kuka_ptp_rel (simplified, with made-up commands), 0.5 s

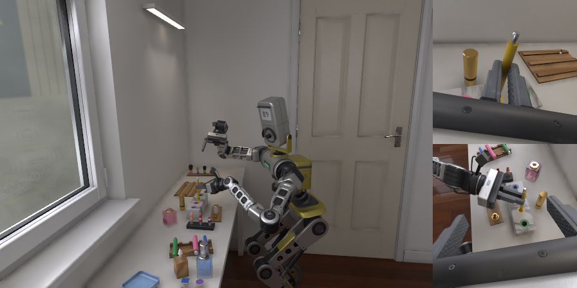R joints 85 38 -38 113 -83 82 1, 409 -50 298, 34 75 -57, 94 -31 14, 110. L joints 53 47 -53 125 -146 43 38, 506 53 129, 74 -63 -24, -65 -76 0, 10. Torso joints 215. Base. Camera 583 1533 678, -12 -97 -21, -99 13 -3

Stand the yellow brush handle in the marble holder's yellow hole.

R: PTP_REL {A1 -0.53, A2 0.24, A3 -0.02, A4 0.43, A5 -0.18, A6 -0.29, A7 -0.08}
L: PTP_REL {A1 -6.50, A2 -0.25, A3 -1.33, A4 -1.60, A5 -7.03, A6 -4.96, A7 0.70}
L: GRIP(0.2)
SET_torso({t1 3.1})
